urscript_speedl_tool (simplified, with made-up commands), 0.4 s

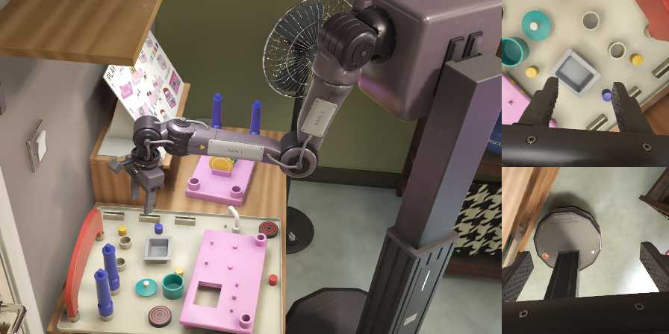R 403 775 1619, 0 100 0, 85 0 53, 110. L -208 1022 1091, -11 99 -7, -63 -1 78, 54. Base. Camera 1995, 4 63 77, 100 -7 0

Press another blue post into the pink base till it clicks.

right: speedl(in_tool([0.000, -0.001, 0.000, -0.01, 0.00, 0.00]), a=5)
right: rq_move(0)
left: speedl(in_tool([0.211, -0.093, 0.036, 0.06, 0.02, -0.29]), a=5)
left: rq_move(128)
set_base([0.000, 0.000, 0.000])
